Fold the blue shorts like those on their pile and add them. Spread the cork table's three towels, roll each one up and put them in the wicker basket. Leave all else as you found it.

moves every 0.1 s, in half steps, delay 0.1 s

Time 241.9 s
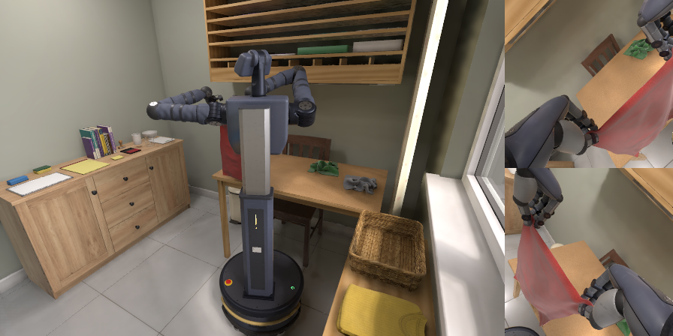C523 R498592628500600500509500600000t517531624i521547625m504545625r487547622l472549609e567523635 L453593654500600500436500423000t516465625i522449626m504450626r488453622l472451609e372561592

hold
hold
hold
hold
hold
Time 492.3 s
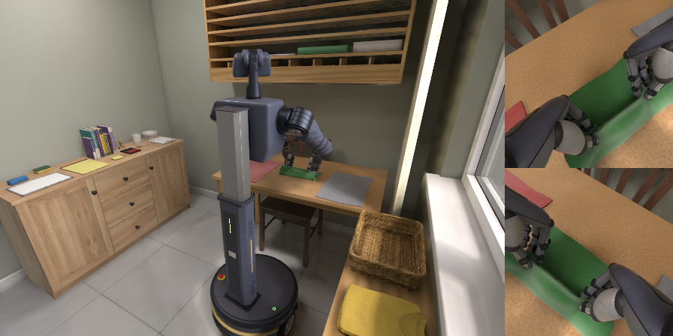C523 R593679649455582465528550582001t516535626i522552626m503549627r488547622l472549609e596616568 L564680666491582444442450436003t516467626i521450625m504449626r487452622l472451610e479607656

hold
L498502502
R502500500502500498500t500518495i499492497m501495497r500501500l500501500 L498502502502500500500t501482495i499507498l500499500
R502502504508500496500t500508497i499501499m500504499r499507500l498508501 L500502504508500496500t500491497i500497500m500496499r499492501l500494500
R502502504516498491500t499493499i499514500m500517499r499518502l498519501 L502502504516500491500t499505499i500485501m500484500r499480501l498479501
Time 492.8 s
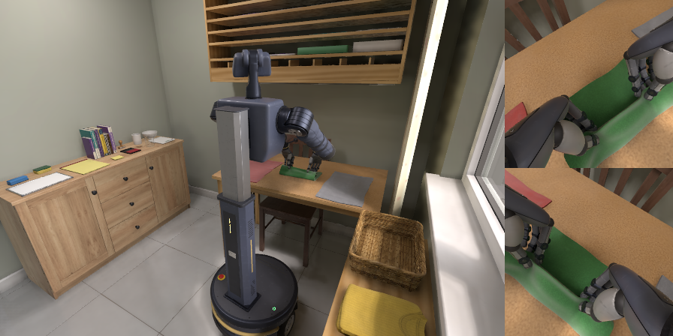C523 R593680650456583466528548583001t516535626i522553626m504549627r488547622l472549609e596616567 L564680666492583445442452435003t516467626i521449626m504449626r487452622l472451610e478607656

R502500504521498489500t499483499i499518500m500521499r499527501l500525500 L502500504521500489500t499514499i499479500m500480500r499476500l499477501
R502500504523500487500t499481499i500516499m501516499r500520500l502518499 L502498504523500487500t499516499i499481499m501484499r501484500l501481499
R498500506523500487500t500489499i500511499m501511499r501509498l502509499 L504500502523500485500m500490499r501491499
R498500504523500487500i500505499r501503498l501504499 L504502502523500487500t500504499i500496499r501496499l501495499
R500498502523500489500i500502500m500503500e510516461 L502500500521500487500m500498500
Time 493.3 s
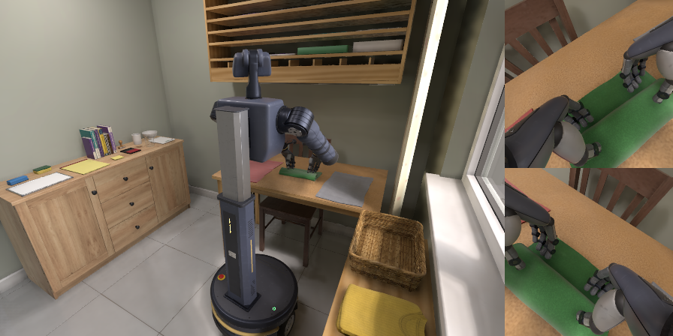C523 R594681651466592482532529590038t515519624i521573626m504572625r487574622l472575609e598621558 L565680668502592462438471427039t515480624i521426626m504427625r487428622l472426609e472608657

R498496500521500489500r500501500 L502496500519500487500i500501500
R498492498517500489500t500501500 L500492496517500489500t500500501
R496488498514500491500 L500486496516500491500
R496484494510500496500 L498484494510500494500
R494482490506500498500 L496482490e488494505
